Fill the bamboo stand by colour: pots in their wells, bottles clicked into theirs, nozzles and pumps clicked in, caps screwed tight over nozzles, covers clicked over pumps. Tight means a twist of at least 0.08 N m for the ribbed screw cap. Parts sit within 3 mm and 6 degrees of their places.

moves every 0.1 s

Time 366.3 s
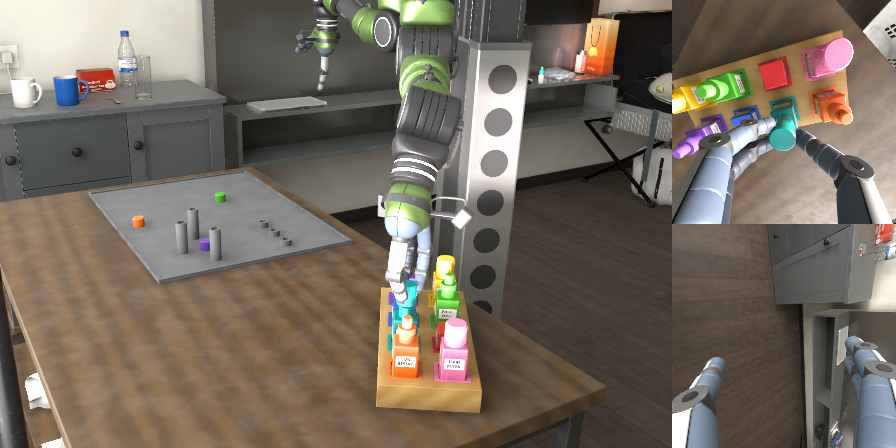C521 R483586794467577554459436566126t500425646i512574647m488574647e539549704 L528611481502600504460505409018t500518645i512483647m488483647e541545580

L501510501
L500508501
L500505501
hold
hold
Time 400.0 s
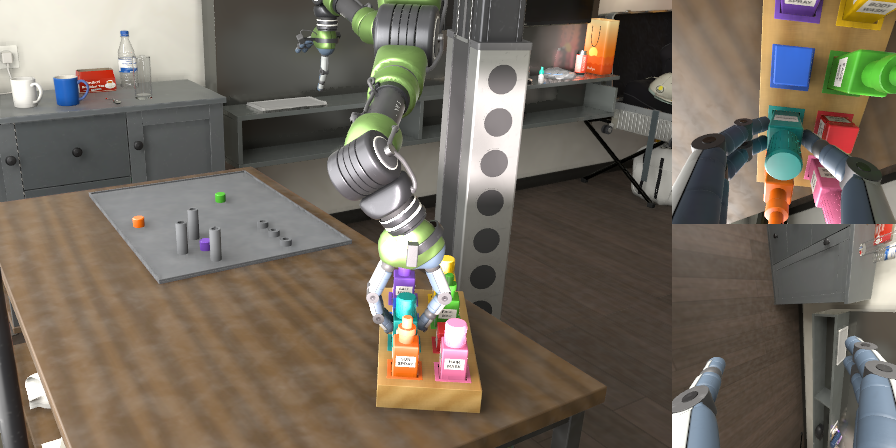C521 R483586794467577554459436566126t500425646i512574647m488574647e539549704 L529624481498600501600502494031t500525645i512477647m488477647e531535560

Li500502499
hold
Lt500498500
Lt500499500i500502500m500502500
L501498501i500501500m500501500
L501496501t500501500i500499500m500499500
L501488501t500502500i500498500m500498500
L501480502500498500500t500503500i500497500m500498500
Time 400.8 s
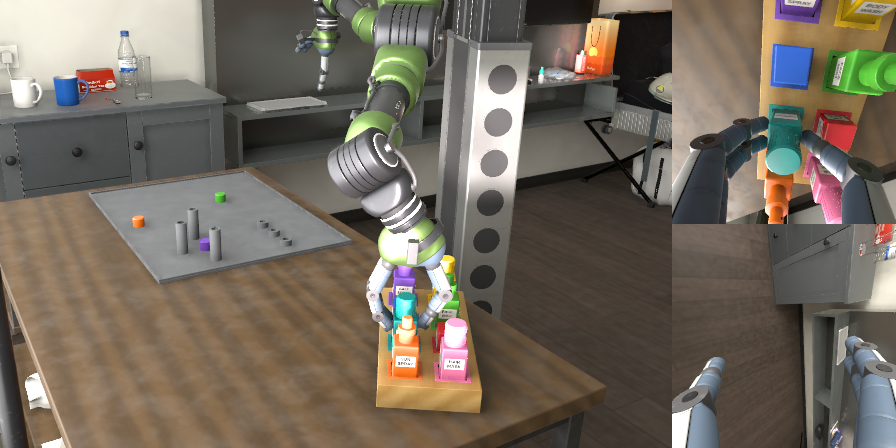C521 R483586794467577554459436566126t500425646i512574647m488574647e539549704 L529622481498600501600502494034t500527645i512476647m488476647e531535560

L501480502500488500500t500501500i500498500
L502486502500476500500i500498500m500497500
L502490501500462500500
L502491501500454500500m500499499
L501491501500455500500
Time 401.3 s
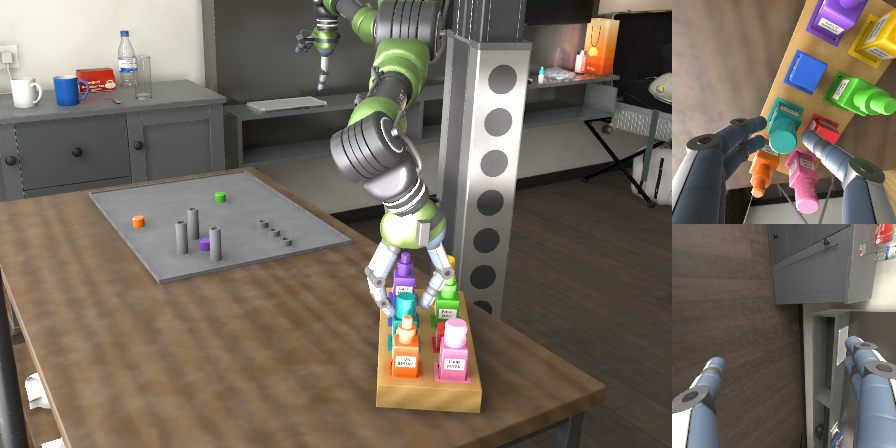C521 R483586794467577554459436566126t500425646i512574647m488574647e539549704 L529616481498600499594503533038t500528645i512473647m488473647e532532556

L501492502500461499500
L501495502501475499500
Lt500501500
hold
hold
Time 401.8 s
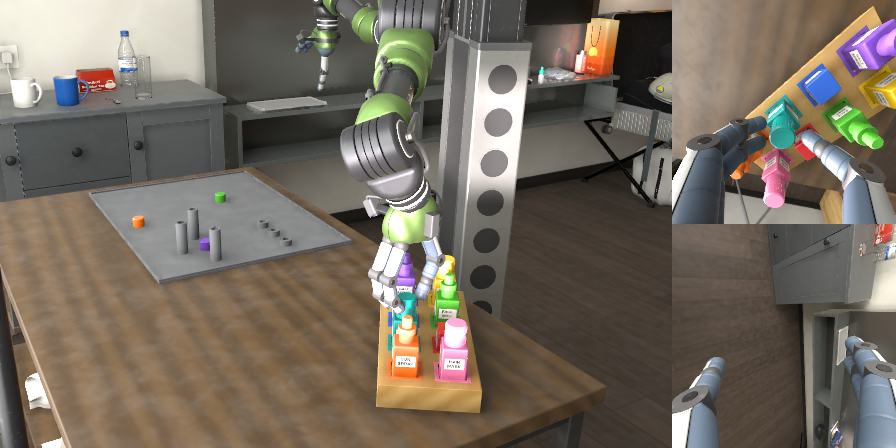C521 R483586794467577554459436566126t500425646i512574647m488574647e539549704 L529614482499600499576501564038t500528645i512473647m488473646e532527550

hold
hold
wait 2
Lt500495500i500506499m500504500
L501500501
Lt500495500i500506500m500504500
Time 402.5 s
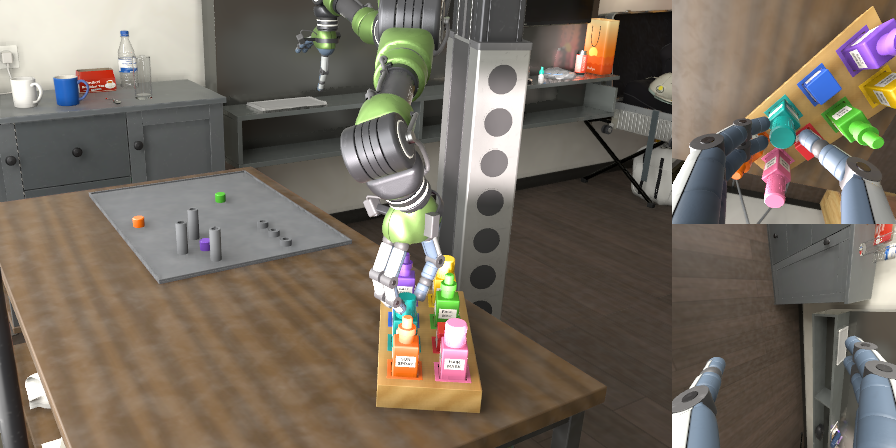C521 R483586794467577554459436566126t500425646i512574647m488574647e539549704 L529614482499600499577501564030t500524645i512478646m488476646e532527550

L501500501t500495500i500505500m500504500
Lt500495500i500505500m500504500
L501499501499501501500t500495500i500505500m500504500
L501499501499509501500t500500501i500501500m500504500
L501500501500519500500t500501500m500504500
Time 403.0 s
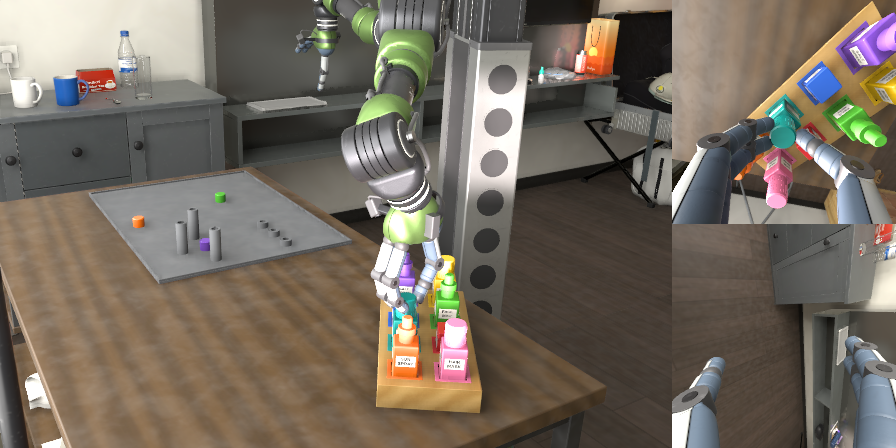C521 R483586794467577554459436566126t500425646i512574647m488574647e539549704 L529615481498600499580502560022t500521646i512481647m488482646e532528551

L501501501500530500500m500504500
L501502501500536500500t500498499i500502499m500499500
L501501501500536500500t500491497i500507498m500504498
L501501501500531500500t500484494i500512496m500509496
L501500501500519500500t500481492i500516494m500513495
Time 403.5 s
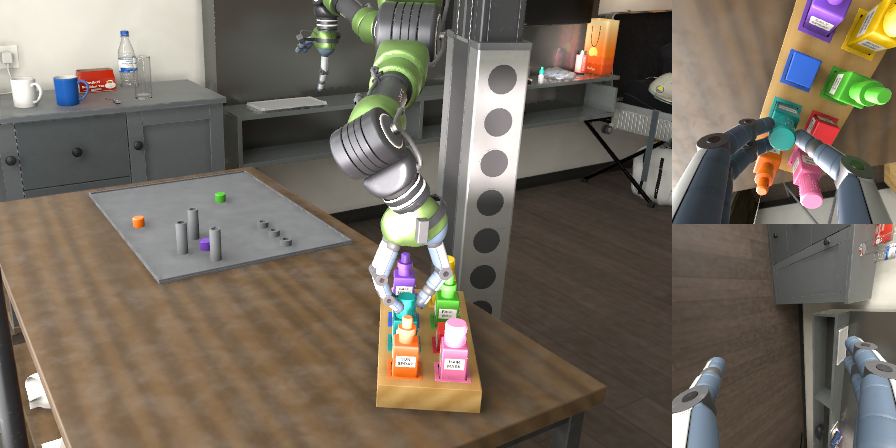C521 R483586794467577554459436566126t500425646i512574647m488574647e539549704 L529615481498600500599502515018t500518645i512482647m488484646e532534558

L501499501499509500500t500483493
hold
Li500516494
hold
hold
hold
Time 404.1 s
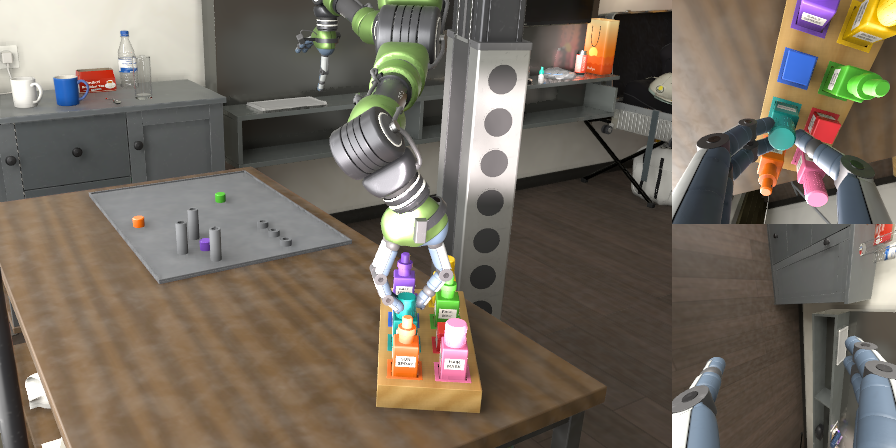C521 R483586794467577554459436566126t500425646i512574647m488574647e539549704 L529615481498600500599502511017t500518644i512482646m488484645e532535560

L501499501500511500500
L501499501500521500500
L501499501500529500500
L501499502500529500500
L501499502500521499500
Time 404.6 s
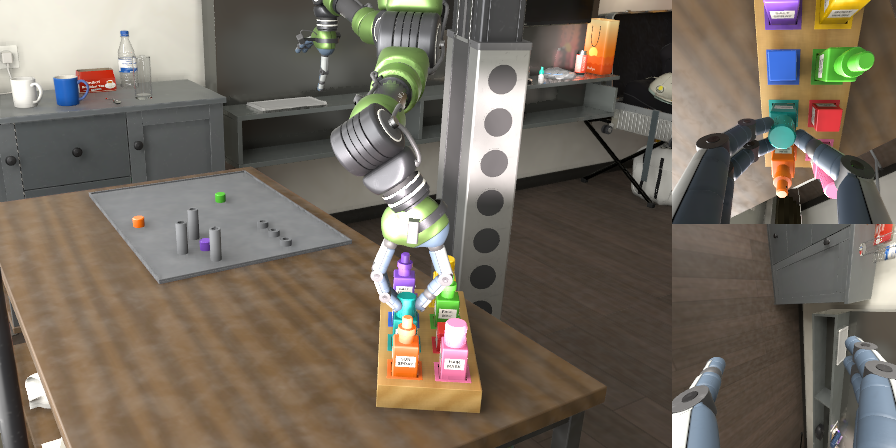C521 R483586794467577554459436566126t500425646i512574647m488574647e539549704 L529615481498600501598502480016t500517644i512481647m488487645e533538565

hold
Li500518493m500507498
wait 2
L501499501t500492497i500510497m500503499
L500498501t500501500i500501500m500500499
Lt500501500i500499500m500498500
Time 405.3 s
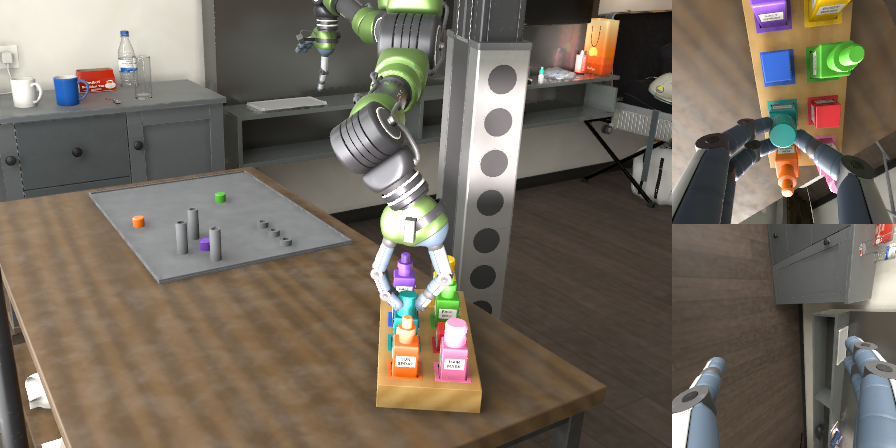C521 R483586794467577554459436566126t500425646i512574647m488574647e539549704 L529615481499600501597502474017t500518644i512480647m488488645e533539567

L500498501t500502500i500497500m500497500
L501498501500498501500t500503500i500496500m500496500
L501498501500495501500t500508500i500492500m500489501
L500498501500491500500t500509501m500488502
L500499501500489500500t500506501i500496500
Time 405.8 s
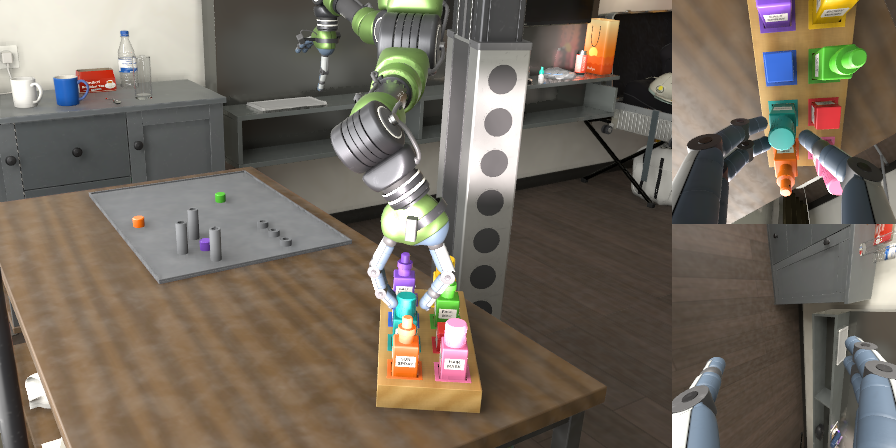C521 R483586794467577554459436566126t500425646i512574647m488574647e539549704 L529615481498600501598502479034t500526645i512473647m488478646e533539566

L500499502500489500500m500494501
L500500502500491500500t500501500
L500503501500494500500t500501500
L500508501
L501513501
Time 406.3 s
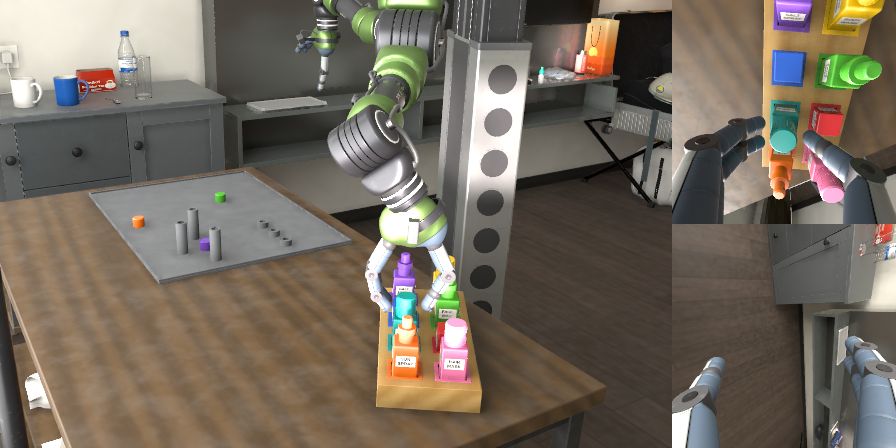C521 R483586794467577554459436566126t500425646i512574647m488574647e539549704 L529616481498600501600502491040t500529645i512472647m488472646e532537563

L501516501
L501515501
L501512501
L501507501
hold
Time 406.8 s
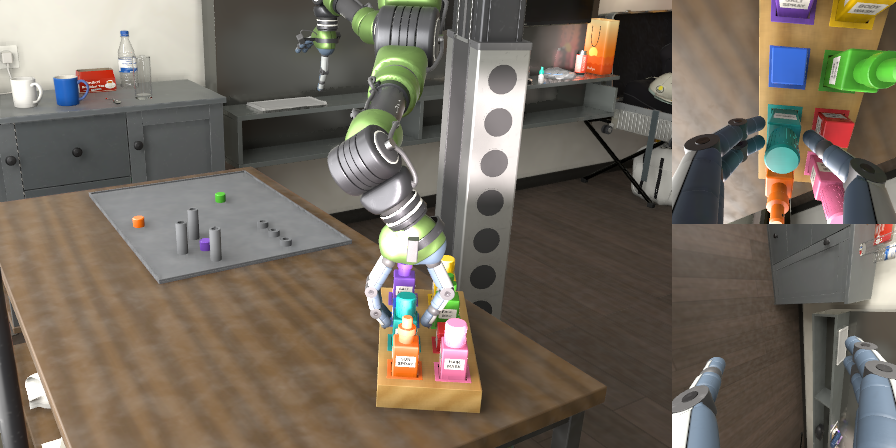C521 R483586794467577554459436566126t500425646i512574647m488574647e539549704 L529622481498600501600502491040t500529645i512472647m488472646e532535561

hold
hold
Lt500496500i500505500m500504500
Lt500495500i500506500m500505500
Lt500495500i500506500
Lt500495500i500506500m500505500
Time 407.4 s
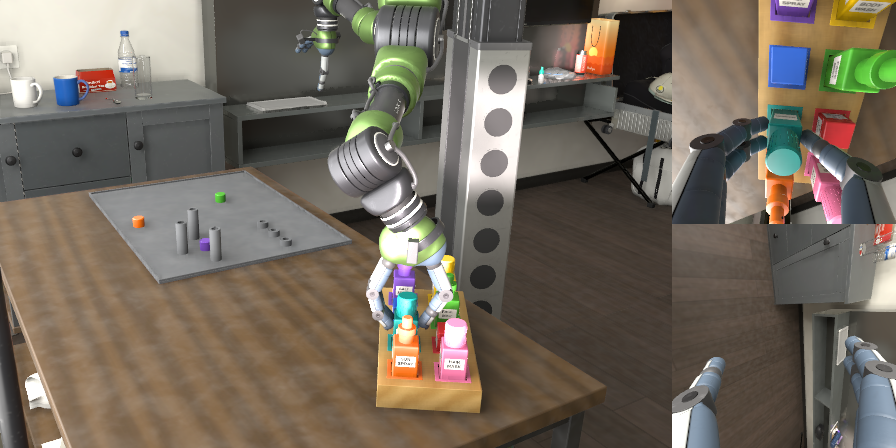C521 R483586794467577554459436566126t500425646i512574647m488574647e539549704 L529623481498600501600502491031t500525646i512477647m488476647e532535561

Lt500500499i500501499m500501500
Lt500490497i500509497m500507498
Lt500480492i500516494m500515495
Lt500472488i500522492m500521492
L500498501t500474489
L500497501
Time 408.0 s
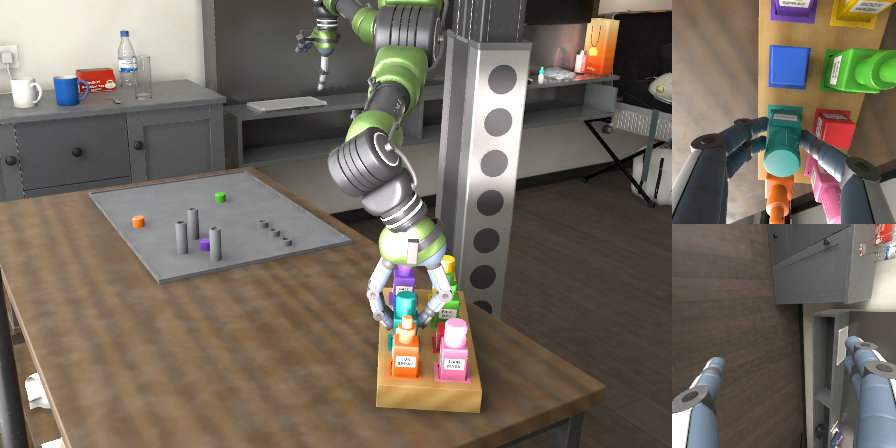C521 R483586794467577554459436566126t500425646i512574647m488574647e539549704 L529623481498600501600502491028t500522644i512477646m488477646e532535561

L500495501
L501494501
L501494501
hold
L501499501
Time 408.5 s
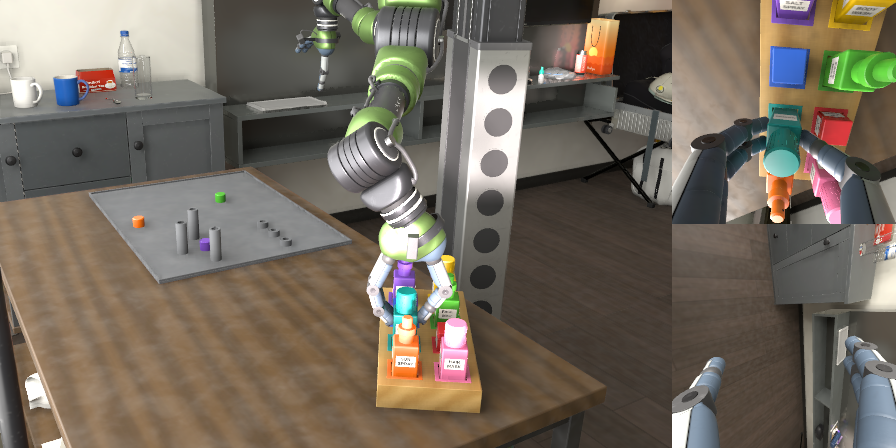C521 R483586794467577554459436566126t500425646i512574647m488574647e539549704 L529621481498600501600502491028t500522644i512477646m488477646e532536562

hold
hold
hold
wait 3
L501501501500498500500
L501503501500497500500
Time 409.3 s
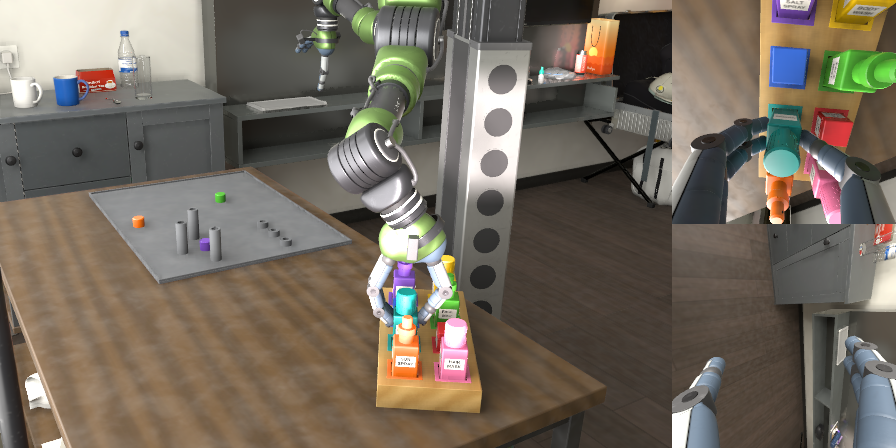C521 R483586794467577554459436566126t500425646i512574647m488574647e539549704 L529622481498600501600502493028t500522644i512477646m488477646e532536561

L501503501
L500502501
L500501501
L500501501
L501502501
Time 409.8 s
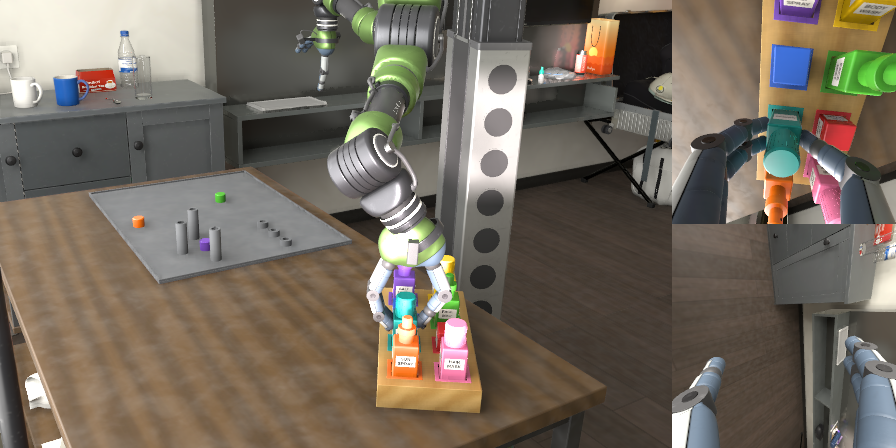C521 R483586794467577554459436566126t500425646i512574647m488574647e539549704 L529623481498600501600502494028t500522644i512477646m488477646e531535560

L501505501
L501508503
L501512504
L501517506
L501520507
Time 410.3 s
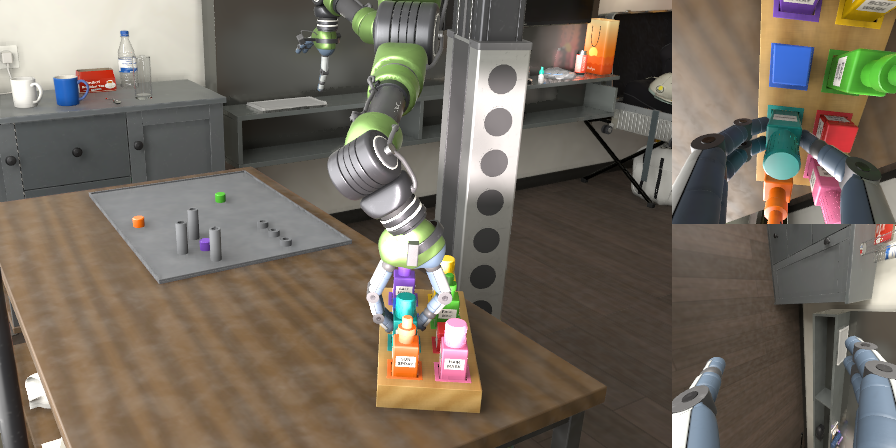C521 R483586795467577554459437566126t500425646i512574647m488574647e539549704 L529624481498600500600502494027t500522644i512477646m488477646e531534559

L501520507
hold
L502514505
L501508504
L501504502
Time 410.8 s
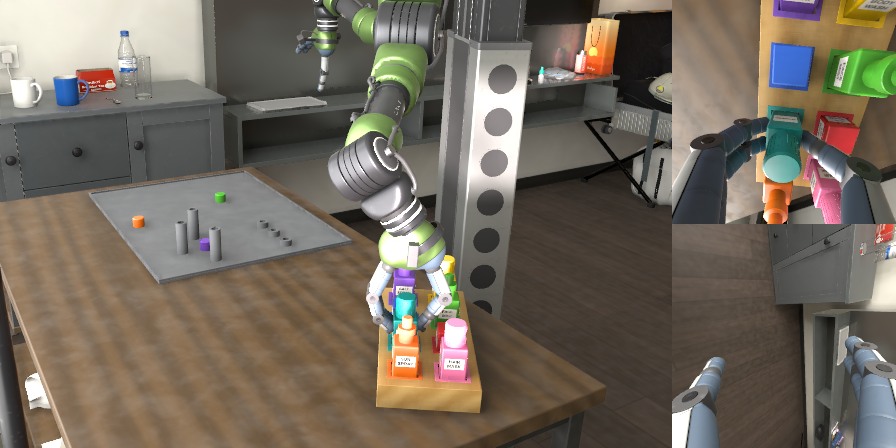C521 R483586795467577554459437566126t500425646i512574647m488574647e539549704 L529624481498600500600502494027t500522644i512478646m488478645e531534559

L501502502501500500500
L501501501
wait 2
L501500501t500477491i500520494m500518495
L501498501t500483495i500515496m500513497
L501497501t500489497i500511497m500509498
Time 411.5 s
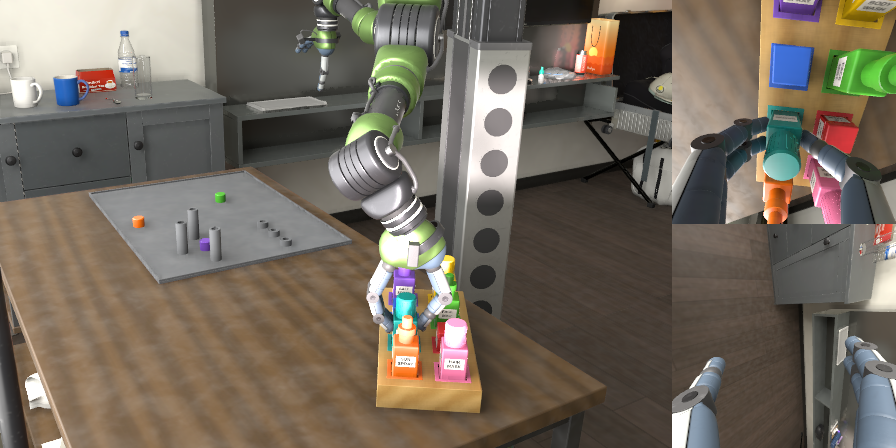C521 R483586794467577554459436566126t500425646i512574647m488574647e539549704 L529624481497600500600503494028t500523644i512477646m488477646e531535560

L500496501t500492498i500509498m500507499
L500495501t500494498i500507498m500505499
L501494501t500495499i500505499m500504499
Lt500496499i500504499m500503499
Lt500497500m500502500
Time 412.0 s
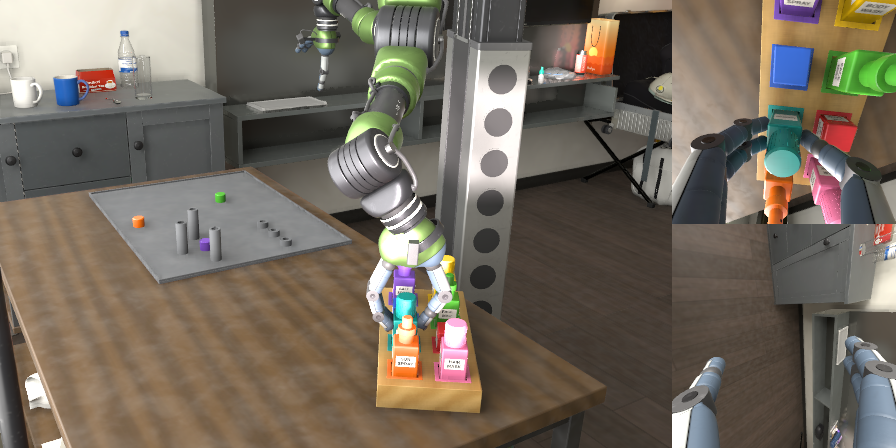C521 R483586794467577554459436566126t500425646i512574647m488574647e539549704 L529623481498600500600502494030t500524645i512477647m488476646e532535561

Li500503499
Lt500498499
Lt500498499m500502499
Lt500499500i500502500
Li500501500m500501500
L501497501t500501500i500499500m500499500
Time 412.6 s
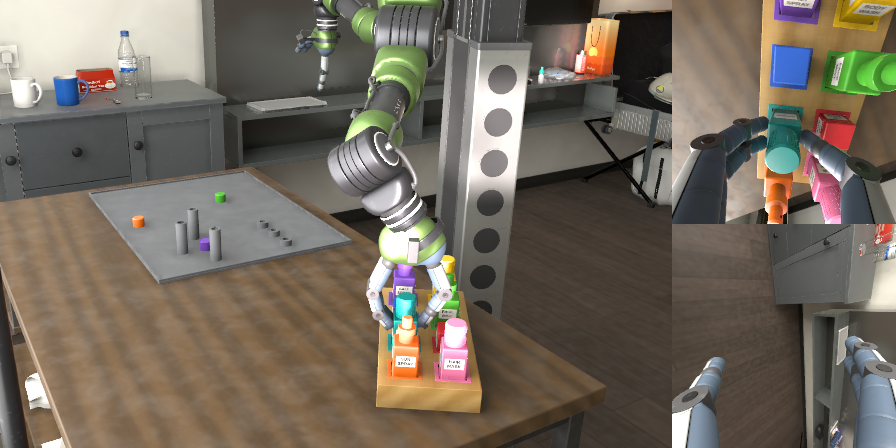C521 R483586794467577554459436566126t500425646i512574647m488574647e539549704 L529622481498600500600502494032t500525646i512476647m488475647e532535561

L501497501t500502500i500498500m500498500
L501494501t500504500i500497500m500496500
L501484501t500504500i500496500m500496500
L500471501
L499452502500504500500i500498499m500499500
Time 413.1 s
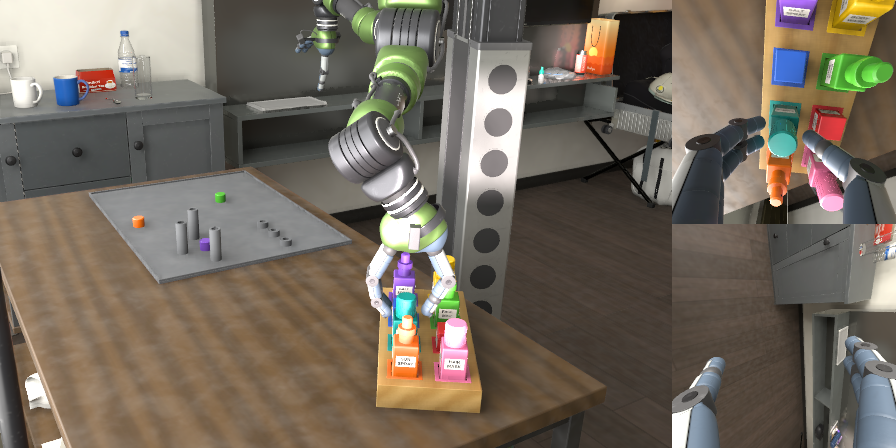C521 R483586794467577554459436566126t500425646i512574647m488574647e539549704 L529616481498600500600502494041t500529646i512471647m488471647e532536563

L497439505500508500500
L486440518500514501500
L474451532500519501500
L461472546501522500500
L454489553501523500500
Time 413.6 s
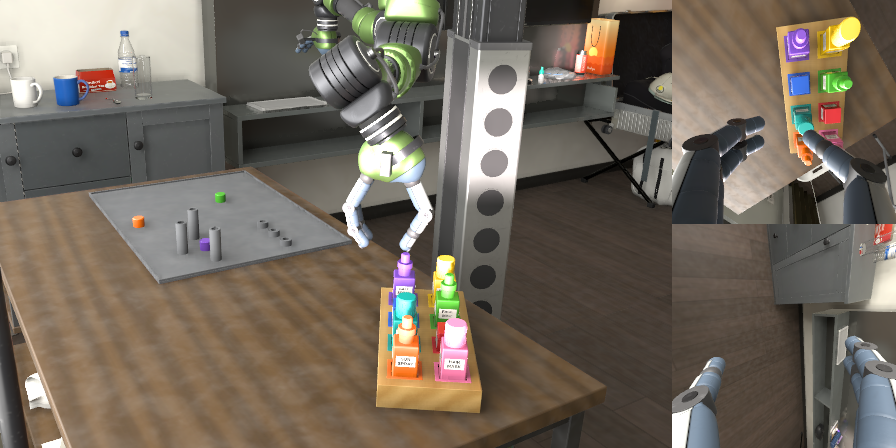C521 R483586794467577554459436566126t500425646i512574647m488574647e539549704 L519595492497600501595503470041t500530645i512471646m488471647e532543576

L450500557501523500500
L450504558501523501500
L450505557501523501500
L451506557501523501500
L450505557500523501500
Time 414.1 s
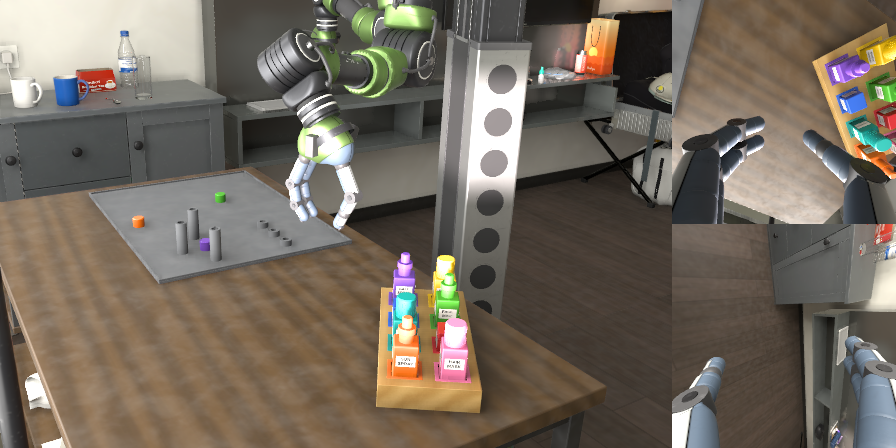C521 R483586794467577554459436566126t500425646i512574647m488574647e539549704 L496597517498600502579503439041t500530645i512471646m488471647e533549595

L451505557500523501500
L450505557501522501500
L450505557501522501500
L450505556501522501500
L450505556501523501500
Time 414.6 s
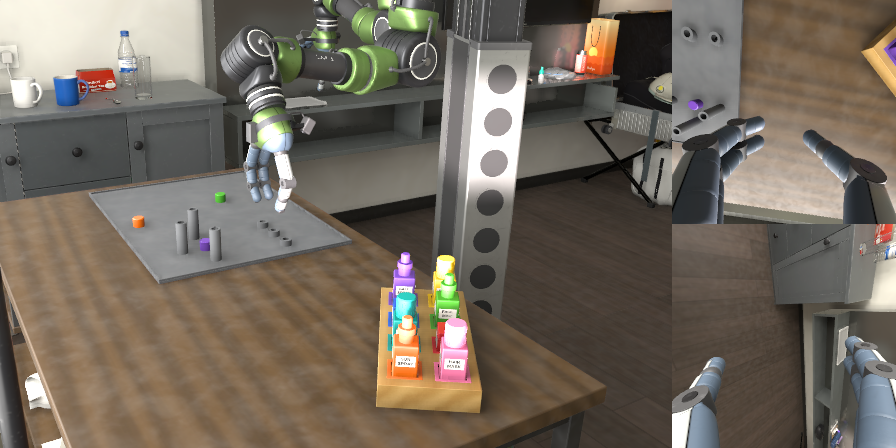C521 R483586794467577554459437566126t500425646i512574647m488574647e539549704 L474599542499600503554503416041t500530645i512471646m488471647e535550604

L450505556501523501500
L450506557501523501500
L450506556501522501500
L450506556501522501500
L451512554501523501500
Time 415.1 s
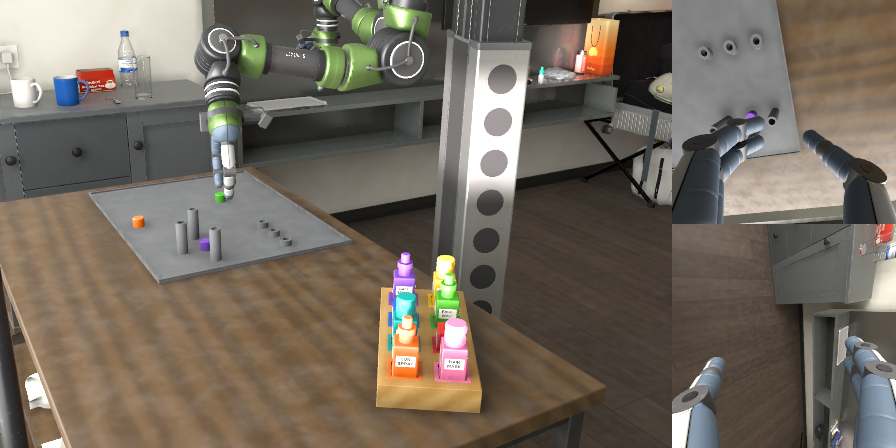C521 R483586794467577554459437566126t500425646i512574647m488574647e539549704 L452602567500600504522504403041t500530645i512471646m488471647e531550606

L454521551502523501500
L465539539502523501500
L478554525501522501500
L491558511501519501500
L498551503501514501500
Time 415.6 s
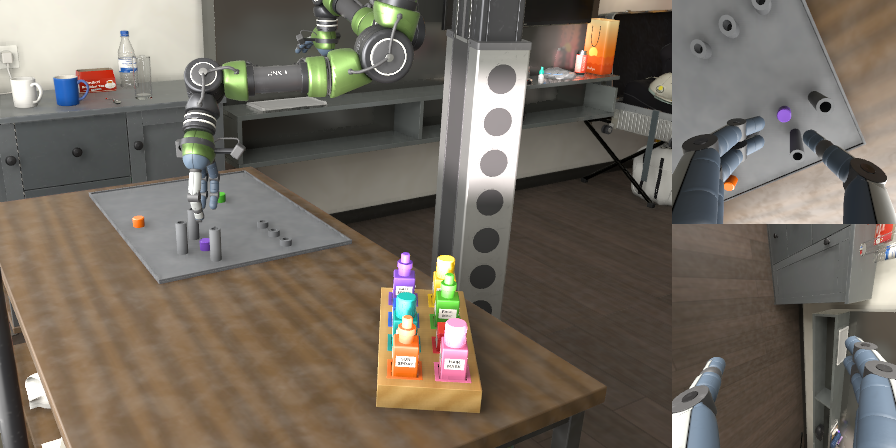C521 R483586794467577554459437566126t500425646i512574647m488574647e539549704 L439621580502600505489505401041t500530645i512471646m488471647e525549608

L501536499501508501500
L501523499
L500511499
hold
hold
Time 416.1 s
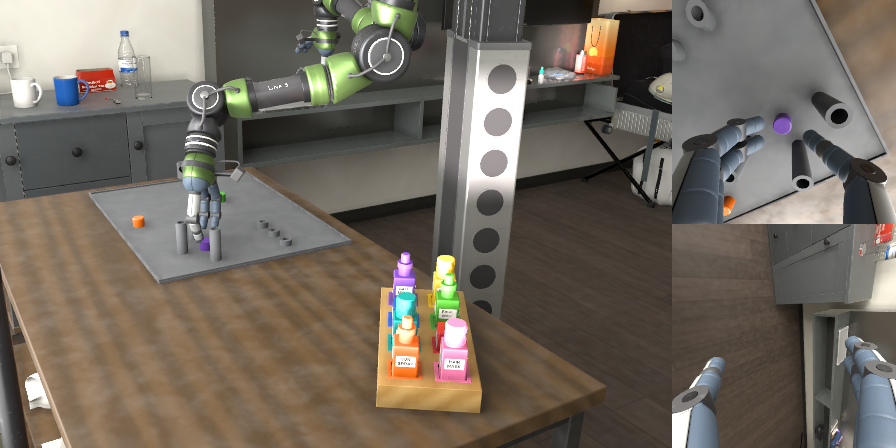C521 R483586794467577554459437566126t500425646i512574647m488574647e539549704 L439629580501600506484506401041t500530645i512471646m488471647e523548607

hold
hold
hold
hold
L502500499
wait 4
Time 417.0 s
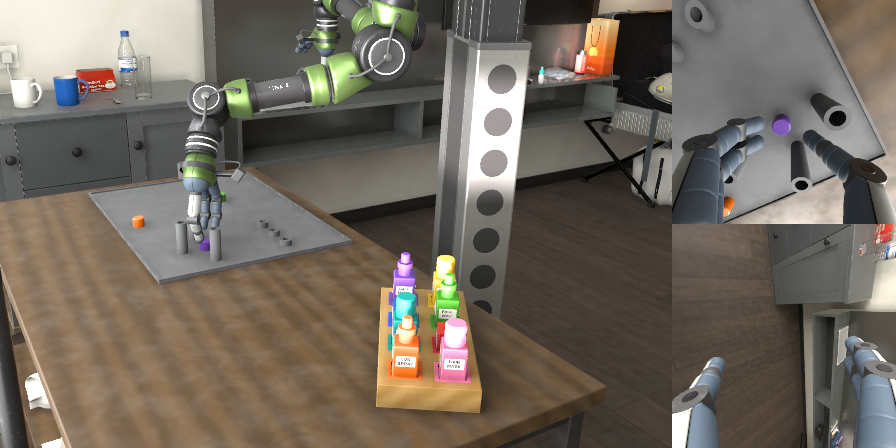C521 R483586794467577554459437566126t500425646i512574647m488574647e539549704 L440630580501600506484506401041t500530645i512471646m488471647e524548607

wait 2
L500503501t500495500i500505500m500505500
L500508503
L500513503
L501515501i500501500
L501513500i500501500
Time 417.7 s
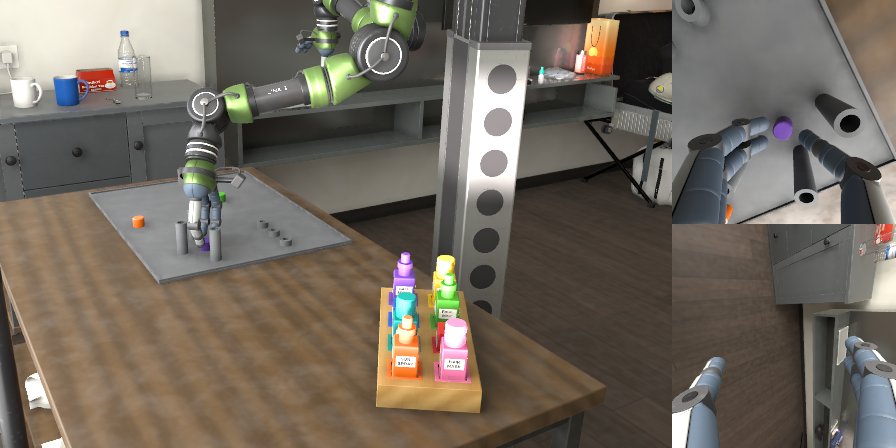C521 R483586794467577554459437566126t500425646i512574647m488574647e539549704 L439633580501600506484506401032t500525645i512475646m488476647e522548607

L501509500
L500505500
hold
hold
hold
Lt500496500i500504500m500504500
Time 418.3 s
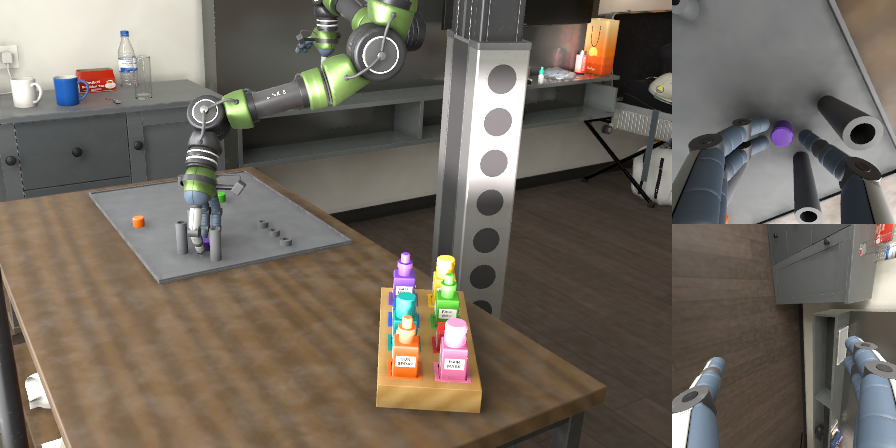C521 R483586794467577554459437566126t500425646i512574647m488574647e539549704 L439636580501600506484506401031t500525645i512476646m488476647e521548607

Lt500495500m500505500
Lt500495500i500504500m500505500
Lt500495500i500504500m500505500
Lt500495500i500504500m500505500
Lt500495500i500504500m500505500
Lt500499500i500504500m500506500
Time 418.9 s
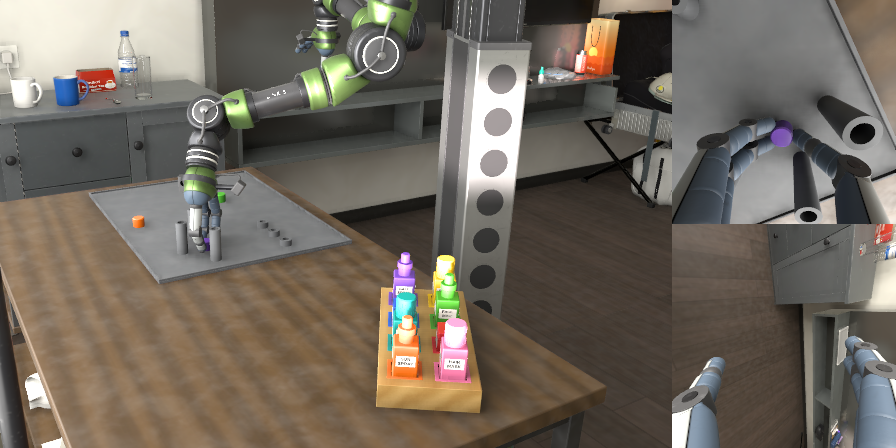C521 R483586794467577554459437566126t500425646i512574647m488574647e539549704 L439636580501600506484506401017t500517646i512482647m488484647e521548607

Lt500494498i500504499m500505498
Lt500484493i500511496m500512495
Lt500475487i500518492m500518491
L501497500t500474486i500520491m500520491
L501486500i500521491m500520491
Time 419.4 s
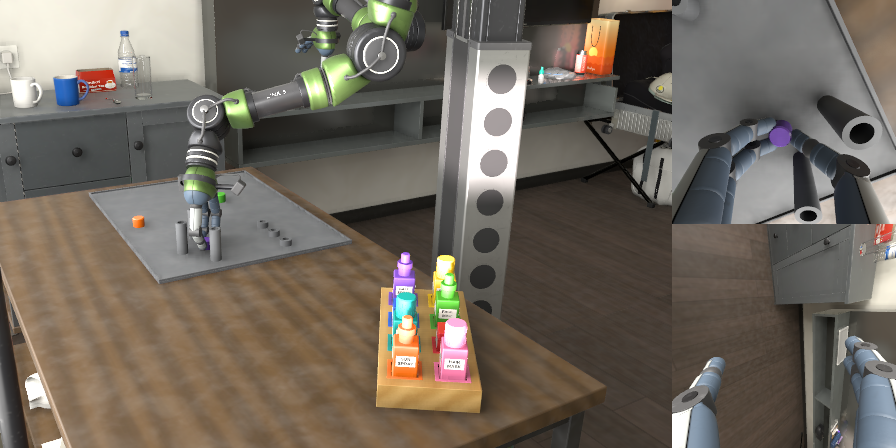C521 R483586794467577554459437566126t500425646i512574647m488574647e539549704 L439636580501600506484506401011t500513644i512483646m488487646e521548607

L501472500i500522490
L501453499t500477488i500523490
L505440497500498500500m500518492
L517438488500497500500
L533446478500495499500
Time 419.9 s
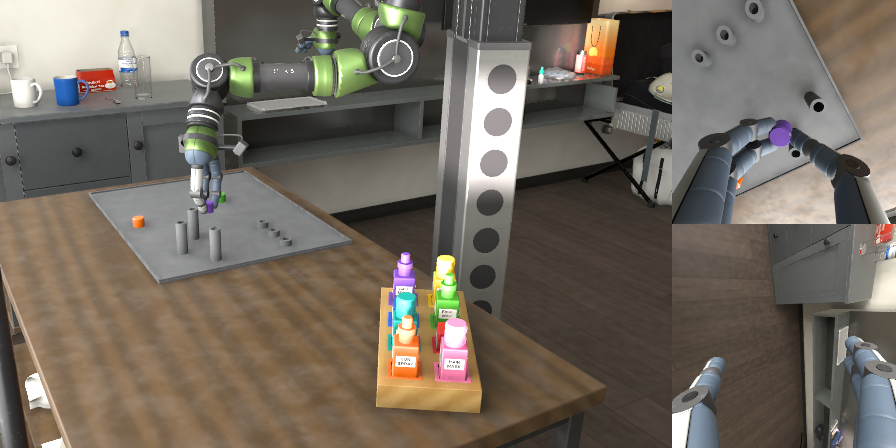C521 R483586794467577554459437566126t500425646i512574647m488574647e539549704 L442614578500600505487505401011t500513644i512483646m488488646e528549608

L548463467500495499500
L558478460500494499500
L563489456500494500500
L564493456500494500500
L564494456500494500500
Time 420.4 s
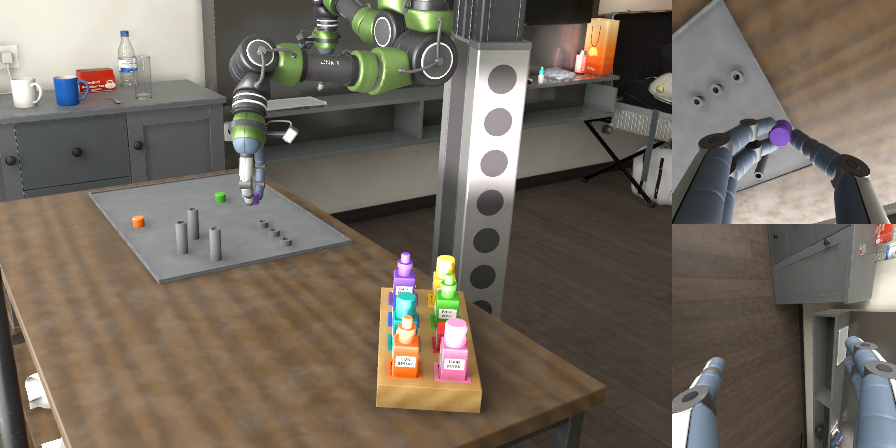C521 R483586794467577554459437566126t500425646i512574647m488574647e539549704 L467606560500600506495506400011t500513644i512483646m488488646e545551611

L563494456499495499500
L563493456499495499500
L563494456499494499500
L564494455499494500500
L564494455499494500500
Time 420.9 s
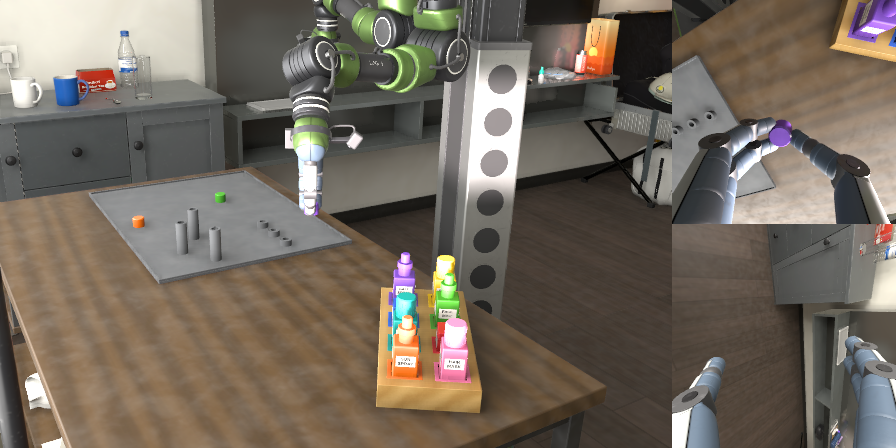C521 R483586794467577554459437566126t500425646i512574647m488574647e539549704 L495603541499600506504506400011t500513644i512483646m488488646e552550619

L564494455499495499500
L563494455499494499500t500477489i500524489
L562495455499494499500
L561497457500494499500
L552503463500496499500
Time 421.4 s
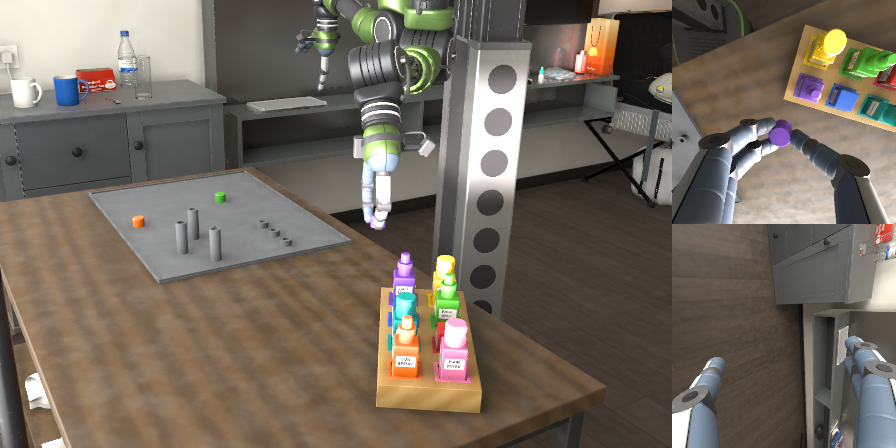C521 R483586794467577554459437566126t500425646i512574647m488574647e539549704 L522601522499600506513506401011t500513644i512483646m488488646e547550619

L541510471500497499500
L526514482499498499500
L514513491
L505508497
hold
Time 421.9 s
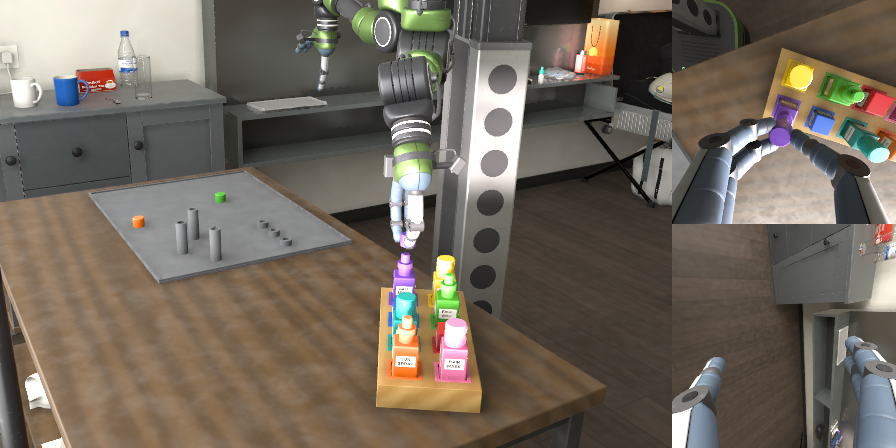C521 R483586794467577554459437566126t500425646i512574647m488574647e539549704 L531606516500600506515506401011t500513644i512483646m488488646e545550615

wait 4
L500500501
hold
hold
Lt500478489i500525488m500516493
hold
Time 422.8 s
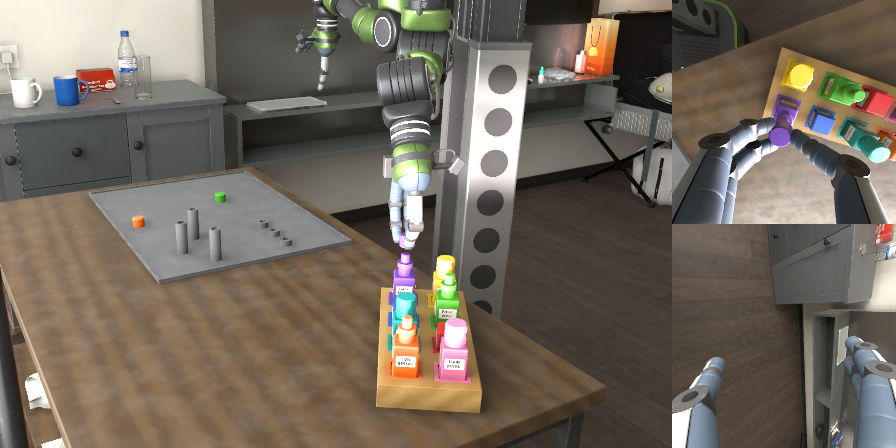C521 R483586794467577554459437566126t500425646i512574647m488574647e539549704 L531606516500600505515505401011t500514644i512483646m488488646e545550615

hold
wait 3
L500503499502500501500
L499506498504500501500
L499507497504500501500
L499507498
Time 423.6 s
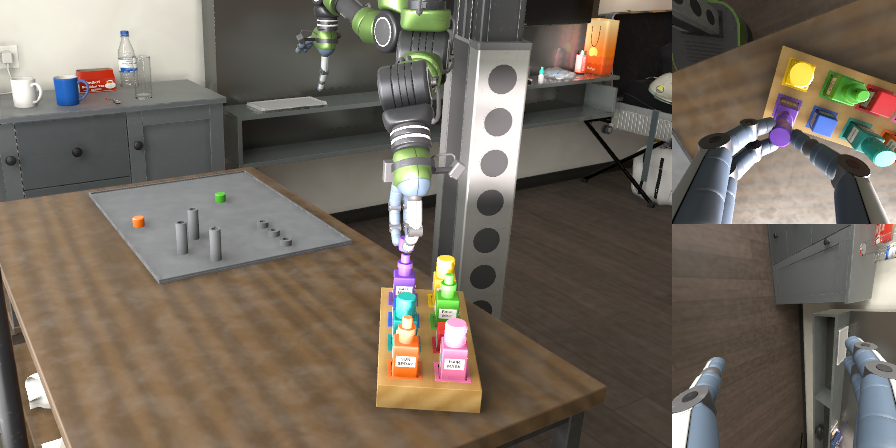C521 R483586794467577554459437566126t500425646i512574647m488574647e539549704 L531607515499600509515509402011t500514644i512483646m488488646e544551612

L500507500
L501508501
L501509501
L501509501
L500506500
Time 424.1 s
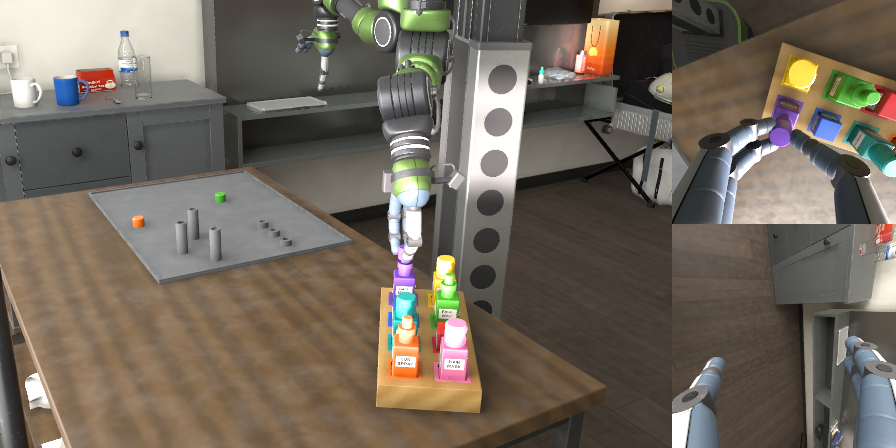C521 R483586794467577554459437566126t500425646i512574647m488574647e539549704 L531611515499600510515510402011t500514644i512483646m488488646e544551612

hold
hold
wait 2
L501502501t500478490i500526487
L501505501
L501509501
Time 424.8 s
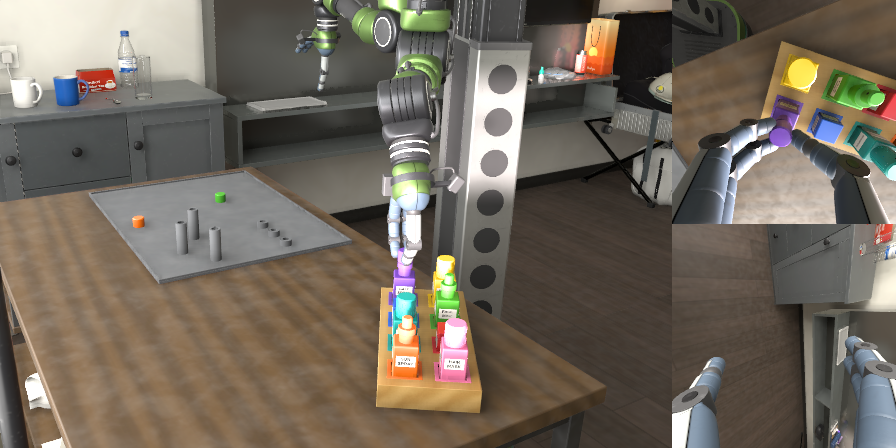C521 R483586794467577554459437566126t500425646i512574647m488574647e539549704 L531612515499600509515509402011t500514644i512483646m488488646e544550612

L501512502
L501515502
L501516502
L501517502t500476487i500520492m500518492
hold
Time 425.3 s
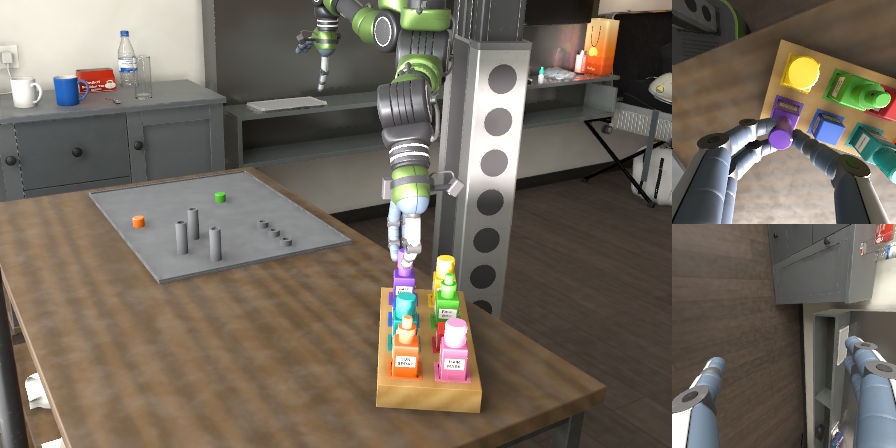C521 R483586795467577554459437566126t500425646i512574647m488574647e539549704 L530614515499600508515508401011t500514644i512483645m488488645e544550612

L502509502
L502505502
L501502502
L501499501
hold
